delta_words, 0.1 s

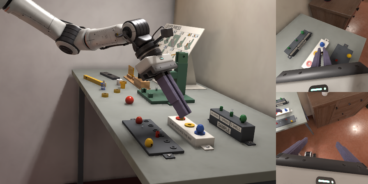R -236 6 432, 43 90 -4, -18 4 -98, 128. L 136 254 853, 54 77 -35, -54 0 -84, 9. Base. Camera 325, 1 24 97, 100 -6 0

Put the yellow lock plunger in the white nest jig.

R right 0 L right 11 down 1 away 10 ccw 9 close 2 B500500500
